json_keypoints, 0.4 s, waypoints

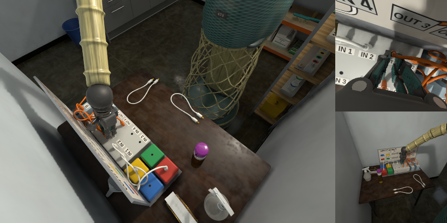R 906 -80 116, 22 -3 -97, -9 -100 1, 15. Base. Camera 951 336 801, -36 -35 -86, -65 76 -4
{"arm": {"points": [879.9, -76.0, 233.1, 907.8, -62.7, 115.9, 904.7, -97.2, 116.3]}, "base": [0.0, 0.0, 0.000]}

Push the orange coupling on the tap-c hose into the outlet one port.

{"arm": {"points": [883.2, -77.0, 230.3, 909.4, -58.1, 112.4, 905.3, -104.7, 113.3]}}
